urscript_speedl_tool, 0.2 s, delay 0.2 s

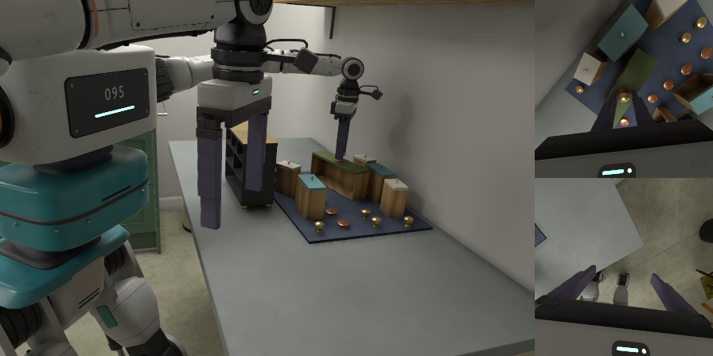R -32 237 528, 0 100 0, -36 0 -93, 128. L 250 375 1220, 0 100 0, -32 0 -95, 34. Base. Camera 497, 2 36 93, 100 -6 0

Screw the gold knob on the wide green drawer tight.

speedl(in_tool([0.000, 0.000, 0.000, 0.00, 0.00, 0.00]), a=5) # right
rq_move(0) # right
speedl(in_tool([0.001, -0.001, 0.003, 0.00, 0.00, -0.02]), a=5) # left
rq_move(231) # left
set_base([0.000, 0.000, 0.00])
